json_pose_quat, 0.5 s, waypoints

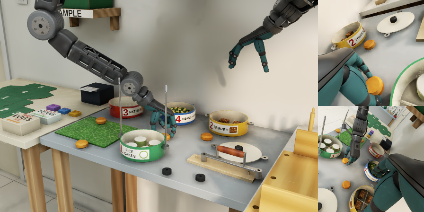R 299 -260 1041, 0 0 -100, 0 100 0, 96, tips 15 -12 123, 21 106 124, 4 106 125, -13 107 122. L 186 -3 779, -9 -11 -99, -71 71 -2, 26, tips 15 -19 124, 15 -75 125, 7 -43 74, -10 -40 66. Base. Camera -814 -603 1294, 80 50 -33, 53 -85 0
{"right": {"position": [0.299, -0.260, 1.041], "rotation": [0.001, -0.002, 1.000, -0.001], "gripper": 0.096, "thumb": [0.015, -0.012, 0.123], "index": [0.021, 0.106, 0.124], "middle": [0.004, 0.106, 0.125], "ring": [-0.013, 0.107, 0.122]}, "left": {"position": [0.186, -0.003, 0.779], "rotation": [0.061, 0.382, -0.921, 0.033], "gripper": 0.026, "thumb": [0.015, -0.019, 0.124], "index": [0.015, -0.075, 0.125], "middle": [0.007, -0.043, 0.074], "ring": [-0.010, -0.040, 0.066]}, "base": [0.000, 0.000, 0.000]}

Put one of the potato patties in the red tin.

{"left": {"position": [0.187, -0.001, 0.791], "rotation": [0.060, 0.396, -0.916, 0.034], "gripper": 0.010, "thumb": [0.015, -0.024, 0.124], "index": [0.016, -0.070, 0.124], "middle": [0.007, -0.043, 0.071], "ring": [-0.010, -0.040, 0.063]}}
